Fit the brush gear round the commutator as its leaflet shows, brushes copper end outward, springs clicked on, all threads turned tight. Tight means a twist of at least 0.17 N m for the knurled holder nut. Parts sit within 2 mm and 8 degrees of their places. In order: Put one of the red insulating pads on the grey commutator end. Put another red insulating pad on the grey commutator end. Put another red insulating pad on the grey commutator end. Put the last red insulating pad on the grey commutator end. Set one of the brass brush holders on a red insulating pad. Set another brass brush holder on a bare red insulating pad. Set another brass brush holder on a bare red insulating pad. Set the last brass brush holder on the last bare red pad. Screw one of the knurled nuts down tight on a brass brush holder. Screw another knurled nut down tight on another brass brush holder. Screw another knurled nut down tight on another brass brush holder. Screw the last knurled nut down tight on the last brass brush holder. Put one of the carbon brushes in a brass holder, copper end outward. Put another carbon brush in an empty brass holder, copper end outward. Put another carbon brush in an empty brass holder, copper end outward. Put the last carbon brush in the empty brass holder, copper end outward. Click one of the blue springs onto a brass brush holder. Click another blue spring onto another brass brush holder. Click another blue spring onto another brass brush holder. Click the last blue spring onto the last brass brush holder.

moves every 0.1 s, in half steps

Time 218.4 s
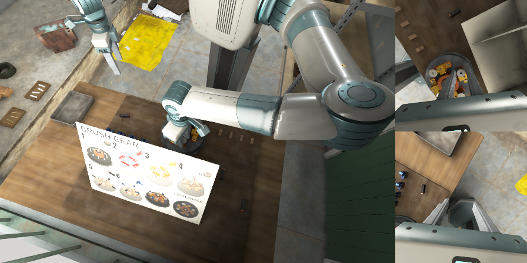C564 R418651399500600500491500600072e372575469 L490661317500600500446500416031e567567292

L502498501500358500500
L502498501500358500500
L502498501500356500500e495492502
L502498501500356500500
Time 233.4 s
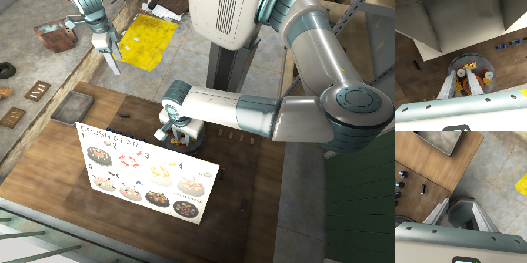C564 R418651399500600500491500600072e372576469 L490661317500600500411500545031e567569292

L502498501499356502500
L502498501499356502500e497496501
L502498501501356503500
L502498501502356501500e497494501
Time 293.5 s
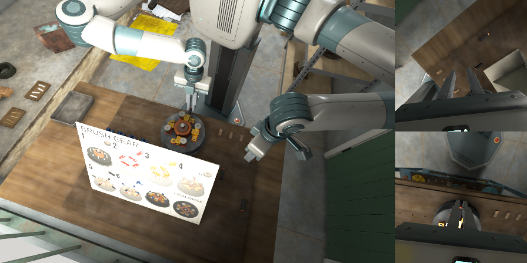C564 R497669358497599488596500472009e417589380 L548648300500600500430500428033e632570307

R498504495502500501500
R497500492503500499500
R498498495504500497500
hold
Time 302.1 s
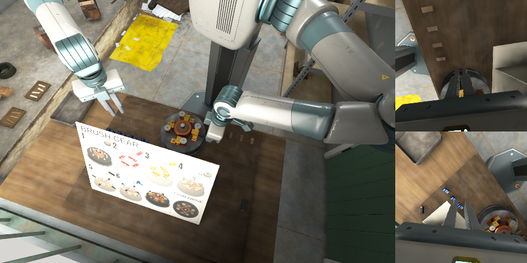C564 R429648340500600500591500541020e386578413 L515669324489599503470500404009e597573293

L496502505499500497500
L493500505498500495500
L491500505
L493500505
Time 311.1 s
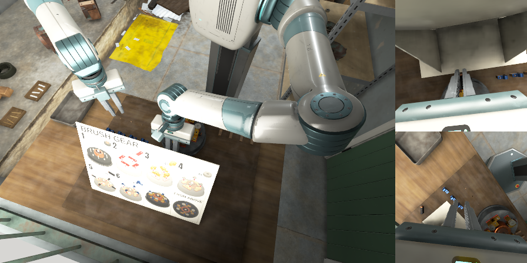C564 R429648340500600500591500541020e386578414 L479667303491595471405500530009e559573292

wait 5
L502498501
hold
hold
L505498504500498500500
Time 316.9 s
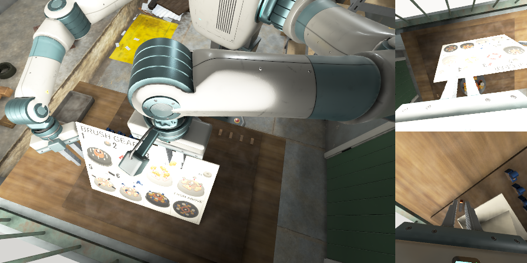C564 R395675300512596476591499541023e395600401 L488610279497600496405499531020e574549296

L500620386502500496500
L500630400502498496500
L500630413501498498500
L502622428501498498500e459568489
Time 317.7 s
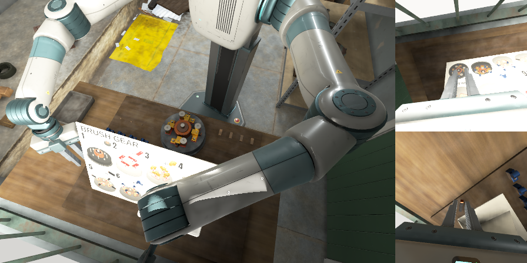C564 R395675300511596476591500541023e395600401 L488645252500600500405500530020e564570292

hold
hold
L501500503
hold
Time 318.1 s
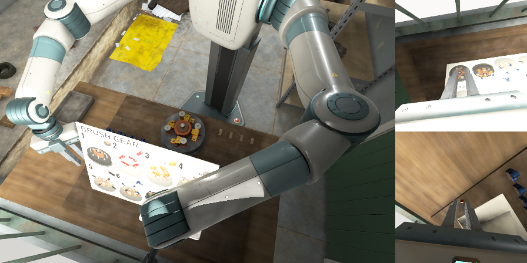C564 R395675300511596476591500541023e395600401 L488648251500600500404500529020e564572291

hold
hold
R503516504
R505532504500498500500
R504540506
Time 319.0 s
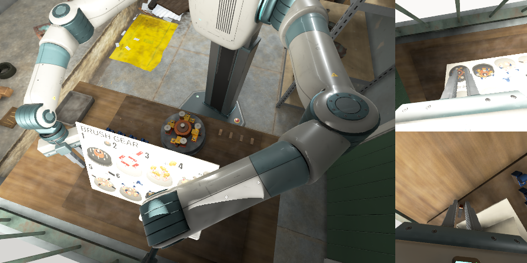C564 R395682300512596476591500542023e397604401 L488648251500600500404500529020e563572291

hold
hold
R501498503500500500477
hold
hold
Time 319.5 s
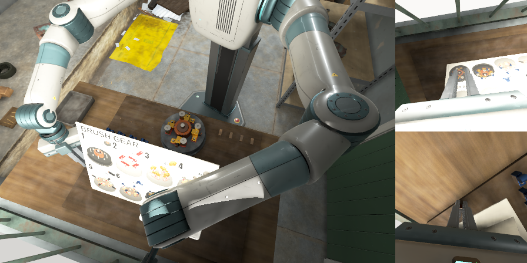C564 R395682300511596476591500542009e397604401 L488648251500600500404500529020e563572291

hold
R501488503
R500468504
R510446520496496494500
R525428550494488481500
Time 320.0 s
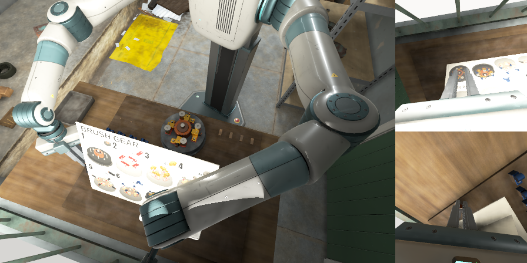C564 R395680300511596476591500542009e395602402 L488648251500600500404500529020e563572291

R547420581490478471500
R569420600488470465500
R591428605488462465500
R610436598489458472500e461506581
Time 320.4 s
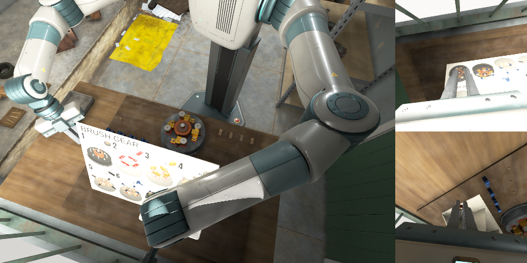C564 R405666315531591473583489555009e384601419 L488648251500600500404500529020e564572291

R626444588489456481500e473504560
R637452580490454488500e483500539
R645460573490452497500
R647470567491450505500
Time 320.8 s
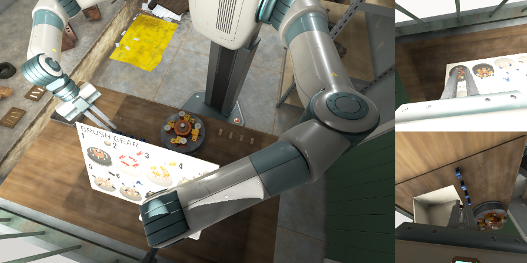C564 R423658327543587476568487573009e380600428 L488648251500600500404500529020e563572291

R651478560492448512500
R652484554493446519500
R638498545494450522500
R610520534497460521500
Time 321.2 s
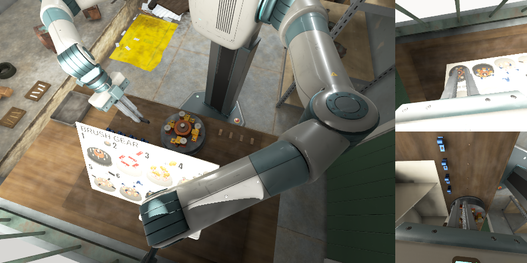C564 R448655337542589484544495590009e382598422 L488648251500600500404500529020e563572291

R575544523497472514500
R540562515
R516564508
R504554506e505524498
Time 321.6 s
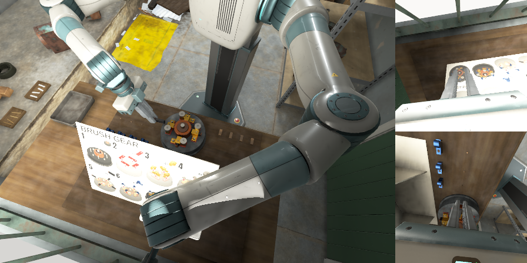C564 R460664340537592489529500596009e386602417 L488648251500600500404500529020e563572291

R501534503500500500500e503514499
R501518503
hold
hold
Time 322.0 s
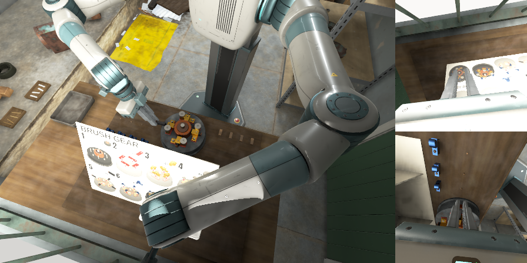C564 R460668340537592489529499596009e386603417 L488648251500600500404500529020e563572291

hold
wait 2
R504496502
R509496500497498501500
R513496500
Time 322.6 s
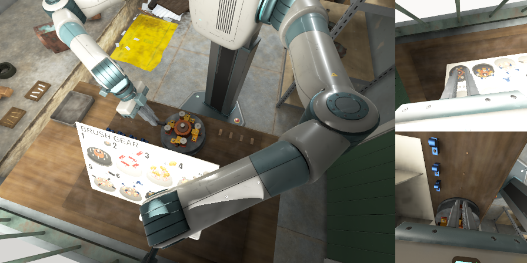C564 R461668340537592489529500596009e386603416 L488648251500600500404500529020e563572291

R514498498
R512500499500498500500
hold
R502504501
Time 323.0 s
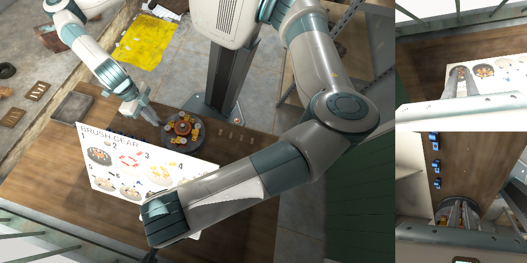C564 R462669340536593489528500596009e387604415 L488648251500600500404500529020e563572291

R504506502
R506504501501500503500 L501498503
R509498500502500505500
hold
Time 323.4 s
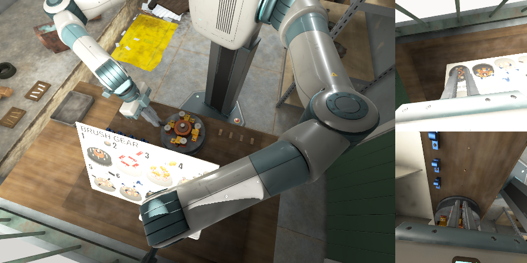C564 R463669340536593489528500596009e387604414 L488648251500600500404500529020e563572291

hold
hold
hold
R508498502501500507500
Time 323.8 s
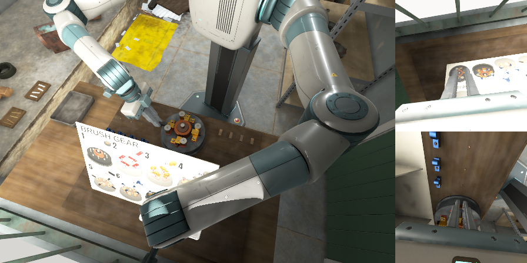C564 R463669339535593490528500596009e388603413 L488648251500600500404500529020e563572291

R514494498505500513500
R521492497506500516500
R525492494504500515500
R525494494502500510500
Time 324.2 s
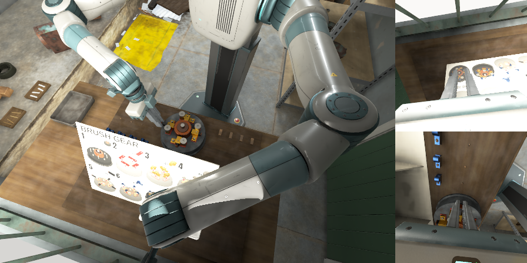C564 R466668339528596492528500596009e391600407 L488648251500600500404500529020e563572291

R520496496
R514496498
R509498500
hold
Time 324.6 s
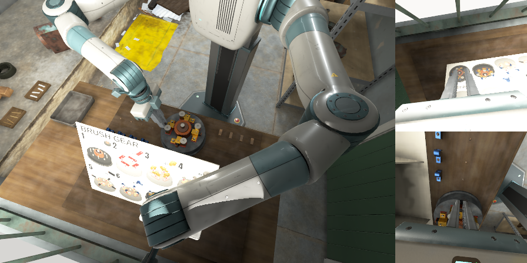C564 R469668338526596493528500596009e393599404 L488648251500600500404500529020e563572291

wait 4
R502498501
hold
hold
R504498502500500500511
hold
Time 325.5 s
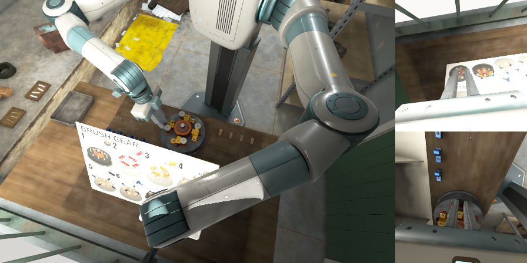C564 R469668338526596493528500596020e393599404 L488648251500600500404500529020e563572291

hold
hold
R499488502
R499470502
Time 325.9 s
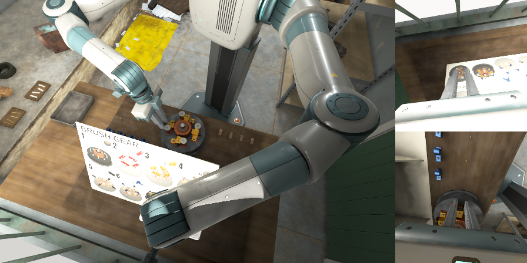C564 R470667337526596493528500596020e394599404 L488648251500600500404500529020e563572291

R497448501
R494430499501500503500
R470438488502500510500
R436466467506502521500
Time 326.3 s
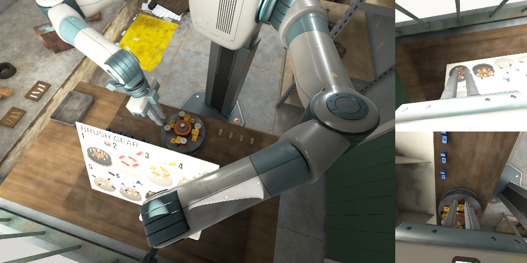C564 R467657336523597493528500596020e393593403 L488648251500600500404500529020e563572291

R409508454509502527500
R403542448510502529500
R413558455507502526500
R429560463505500522500
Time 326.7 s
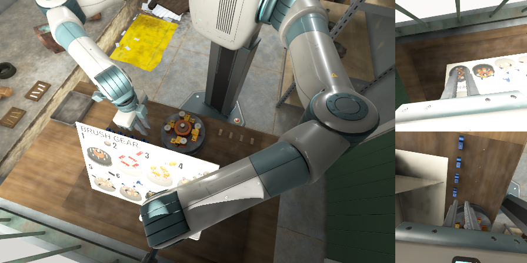C564 R452664327508600499529499596020e397591398 L488648251500600500404500529020e563572291

R446550474502500519500
R460538483502500514500
R474522490
hold
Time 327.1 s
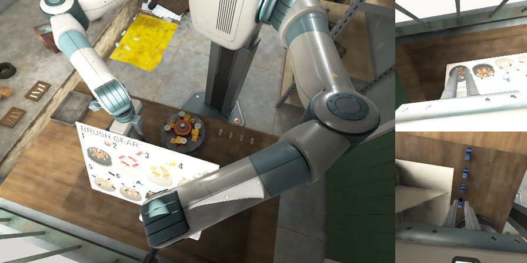C564 R446670324501600500529500596020e399592396 L488648251500600500404500529020e563572291

R496502500
R499500502499500502500
hold
R501498503
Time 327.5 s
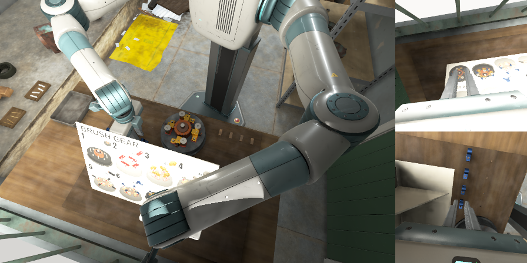C564 R445670324500600500529500596020e400593395 L488648251500600500404500529020e563572291

R501500503500500500504
R500516504
R500532504
R500538504
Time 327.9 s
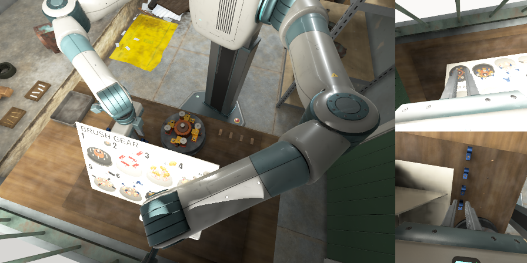C564 R445673324500600500529500596024e400594395 L488648251500600500404500529020e563572291

R501534503
hold
R500510504
hold
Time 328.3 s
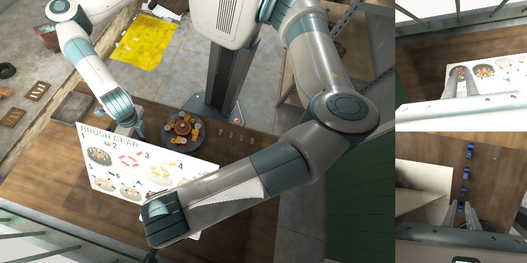C564 R445677324500600500529500596024e400597395 L488648251500600500404500529020e563572291

hold
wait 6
R499498502500500500476
hold
hold
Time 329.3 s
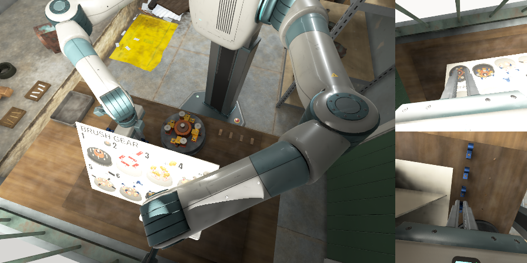C564 R445677324500600500529500596011e400597395 L488648251500600500404500529020e563572291

hold
R500488504
R500470504
R500448504
R502430505
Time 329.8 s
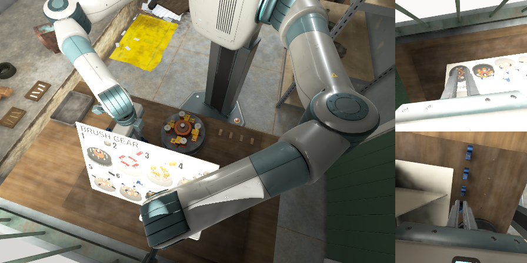C564 R445675324500600500530500596011e400595396 L488648251500600500404500529020e563572291

R515420525e490450506
R534418554
R557416575
R574408572
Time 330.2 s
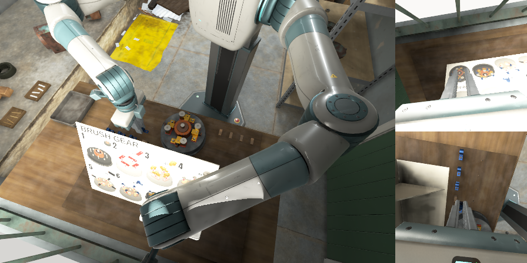C564 R448662329500600500529501596011e397586398 L488648251500600500404500529020e563572291

R588418552
R602446532
R595488515
R570526507
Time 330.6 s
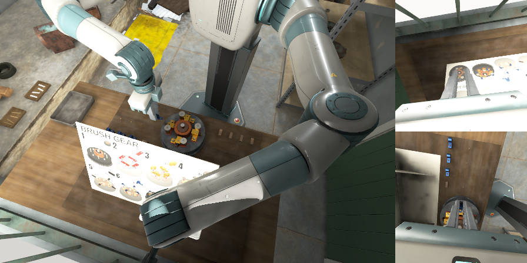C564 R465650337500600500529500596011e401580393 L488648251500600500404500529020e563572292

R538544505
R513546504
R504532506
R501516503
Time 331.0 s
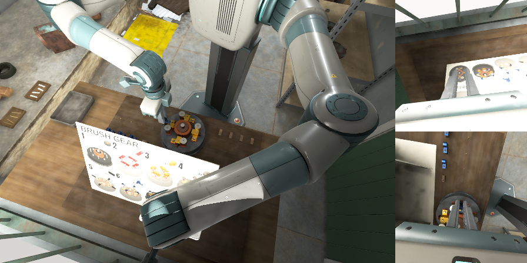C564 R470657337500600501529500596011e404585391 L488648251500600500404500529020e563572292

R501504503
hold
hold
hold
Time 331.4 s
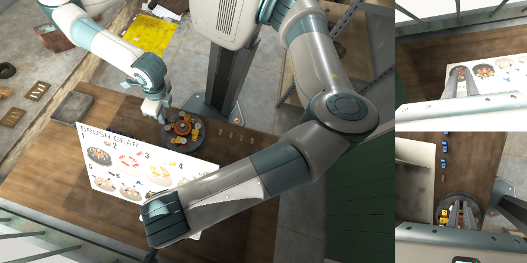C564 R470658337500600500529500596011e404585391 L488648251500600500404500529020e563572292

R498502504
R500506504
R500510504
R500512504
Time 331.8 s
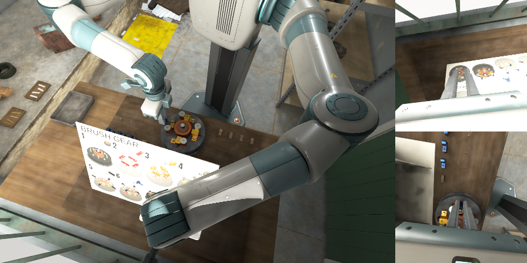C564 R470660338500600500529500596011e404586391 L488648251500600500404500529020e563572292

R499512502
R499514502
R501514503
R501514503
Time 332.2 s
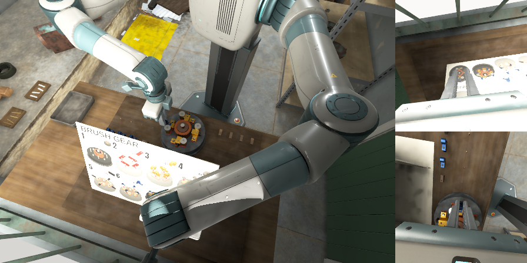C564 R470662338500600500529500596011e404587391 L488648251500600500404500529020e563572292

R503516504
R503520504
R503522504
hold
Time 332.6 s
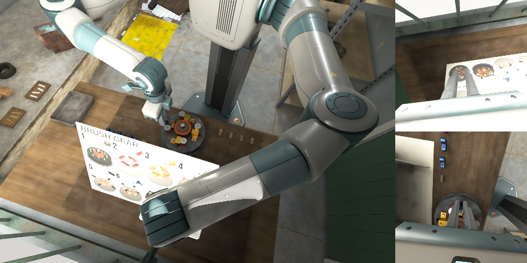C564 R470663337500600500530500596011e404588391 L488648251500600500404500529020e563572291

R503520504
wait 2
R501512503
R498504504
R498498504
R498494504
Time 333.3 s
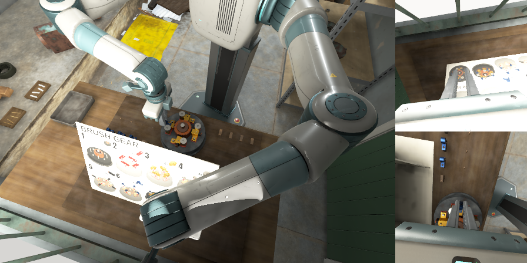C564 R470663337500600500530500596011e404588391 L488648251500600500404500529020e563573292

R500492504
hold
hold
R500492504498500499510
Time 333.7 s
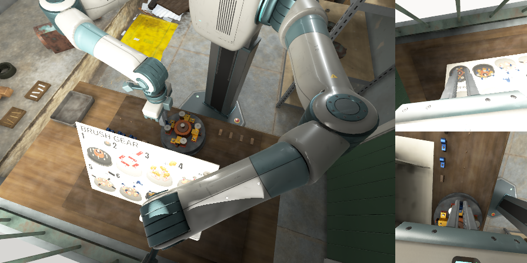C564 R470663337500600500530500596011e404588390 L488648251500600500404500529020e563572292

R500492504498500499509
hold
R499500502
R499498502
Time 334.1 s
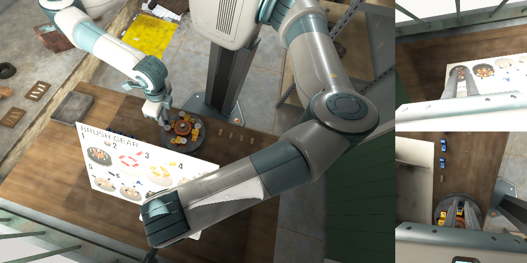C564 R470662338500600500530500596020e404587391 L488648251500600500404500529020e563572292

R499482502
R493464501
R463462493
R426476484
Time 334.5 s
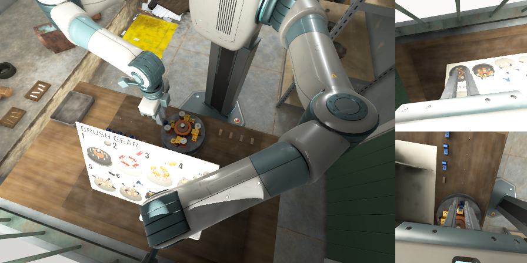C564 R467657337500600500529500596020e403585391 L488648251500600500404500529020e563572291

R392506476
R375532473
R377550474
R388554474e475528532
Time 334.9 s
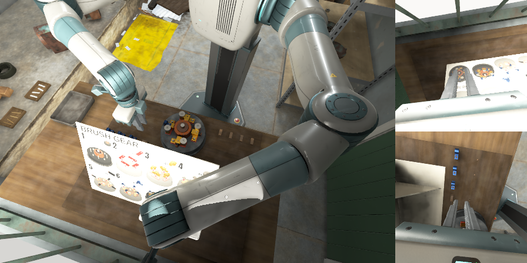C564 R447662332501600500530500596020e396587399 L488648251500600500404500529020e563572292

R406548479
R421540484499502502500
R443532490
R459520493
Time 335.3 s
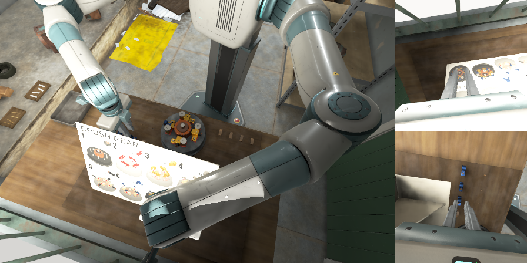C564 R434669329500600500530500595020e393591402 L488648251500600500404500529020e563571291

R478510496
hold
hold
hold
R501516503500498500504
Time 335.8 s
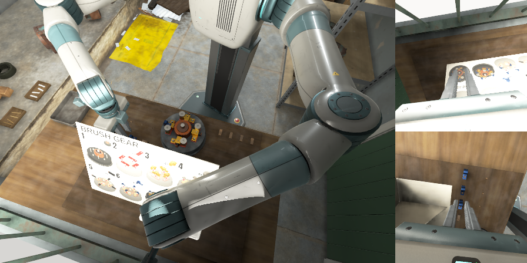C564 R432670328500600500530500595020e393591403 L488648251500600500404500529020e563571291

R504532502
R503540504500498500500
R501534503
R501522503
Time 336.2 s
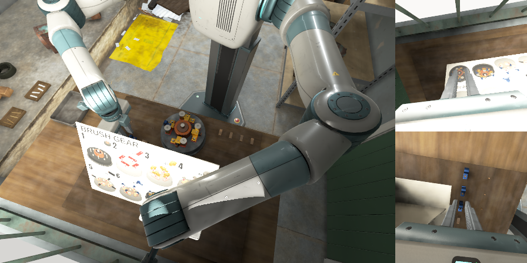C564 R433675328500600500529500596024e394595403 L488648251500600500404500529020e563571291

hold
hold
hold
R499498502500500500476
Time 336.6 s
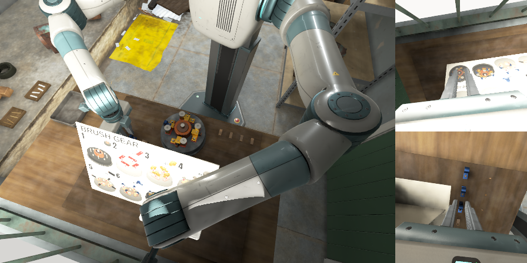C564 R433677328500600500529500596024e394595403 L488648251500600500404500529020e563571291

hold
hold
hold
R501494503
R501478503
